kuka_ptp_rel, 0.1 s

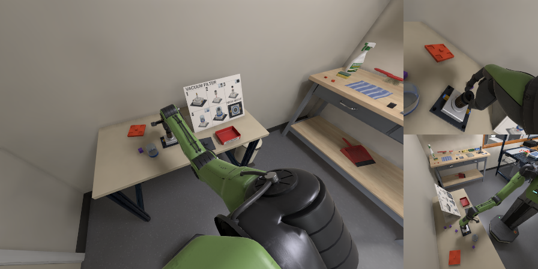R joints 39 8 69 -71 10, 687 -243 953, 0 0 -100, 97 -23 0, 5, tips 3 32 124, 26 61 126, 6 44 70, -10 42 61. Torso joints 791. Head -38 48. Camera 112 -49 1544, 53 -41 -74, -62 -79 0

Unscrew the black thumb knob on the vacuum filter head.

GRIP(0.0)
SET_thumb({thumb_x -4.4, thumb_y -6.8, thumb_z 1.0})
SET_index({index_x 3.9, index_y 6.0, index_z 2.1})
